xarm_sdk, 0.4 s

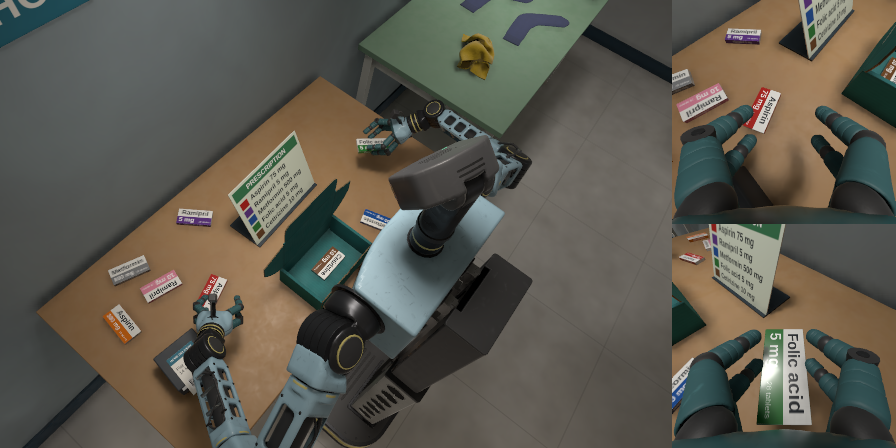R 411 -442 949, 57 60 -56, 73 -69 0, 46, tips 19 -31 131, 19 31 131, -19 32 131, -19 -32 131. L 379 253 933, 46 -56 -69, -77 -64 0, 64, tips 19 40 131, 19 -40 131, -19 -40 131, -19 40 131. Base. Camera 9 438 2105, 22 -43 -88, -77 -63 11
right.set_servo_cartesian([410.8, -442.2, 949.1, -180.0, -55.8, 46.7])
right.set_gripper_position(349)
right.move_thumb(18.6, -31.1, 130.9)
right.move_index(18.6, 31.0, 130.9)
right.move_middle(-18.6, 31.6, 130.8)
right.move_ring(-18.6, -31.6, 131.1)
left.set_servo_cartesian([379.5, 253.3, 932.8, 179.6, -46.2, -49.8])
left.set_gripper_position(485)
left.move_thumb(18.6, 40.2, 130.8)
left.move_index(18.6, -39.8, 131.1)
left.move_middle(-18.6, -39.7, 131.0)
left.move_ring(-18.6, 39.8, 130.8)
base.move(0.0, 0.0, 0.0)

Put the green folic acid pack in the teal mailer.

right.set_servo_cartesian([410.7, -442.3, 949.0, -179.9, -55.8, 46.6])
right.set_gripper_position(354)
right.move_thumb(18.6, -31.9, 130.6)
right.move_index(18.6, 31.4, 131.0)
right.move_middle(-18.6, 21.6, 128.2)
right.move_ring(-18.6, -21.9, 129.3)
left.set_servo_cartesian([379.5, 253.2, 932.8, 179.6, -46.2, -49.8])
left.set_gripper_position(488)
left.move_thumb(18.6, 40.3, 130.8)
left.move_index(18.6, -40.1, 131.1)
left.move_middle(-18.6, -39.5, 131.3)
left.move_ring(-18.6, 40.1, 130.8)
base.move(0.2, 17.6, -2.8)
